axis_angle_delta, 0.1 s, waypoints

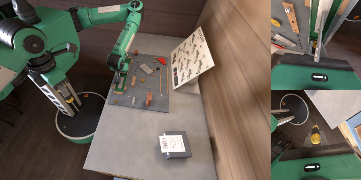R 376 -256 334, -1 1 -100, 94 -35 -1, 28. L 436 150 70, -3 50 -86, -99 -16 -6, 24. Base. Camera 693 -435 716, -15 57 -81, 95 31 4

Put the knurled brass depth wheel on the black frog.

right position: 0.0 0.0 0.0; gripper: 0.0
left position: 0.0 0.4 -0.6; rotation: 0.05 -0.83 0.56 0.4; gripper: 0.0
base: 0.0 0.0 -0.1
